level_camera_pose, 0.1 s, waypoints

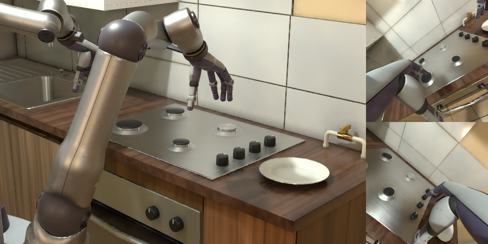R 62 456 1587, 0 100 0, 65 0 76, 106, tips 16 -12 136, 28 115 137, 6 116 138, -18 116 134. L -263 447 1730, 0 100 0, -65 0 -76, 71, tips 17 12 136, 28 -114 137, 6 -37 99, -11 -31 92. Camera 654, 0 31 95, 100 0 0
R515614647500600500565500576106t500500500i500500500m500500500r500500500 L434612682500600500435500424071t500500500i500500500m500500500r500500500

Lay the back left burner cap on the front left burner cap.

L437613686500600500435500424062t500495501i499508501m500501500r500501496
